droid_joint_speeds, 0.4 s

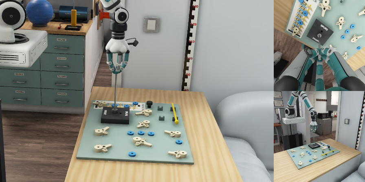R joints -24 27 118 0 35 135, 482 187 253, 0 -1 -100, -35 -94 1, 3, tips 0 -8 147, 9 -2 146, 5 9 147, -5 9 148, -9 -1 147. Torso joints 872. Base. Camera 529 -1547 802, 3 94 -35, 100 -1 6

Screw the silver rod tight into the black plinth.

[0.00, 0.00, 0.00, 0.00, 0.00, 1.27, 1.00, 0.000, 0.000, 0.000, 0.000, 0.000, 0.000, 0.000, 0.000, 0.000, 0.000, 0.000, 0.000, 0.000, 0.000, 0.000, 0.000, 0.000, 0.000, 0.000]
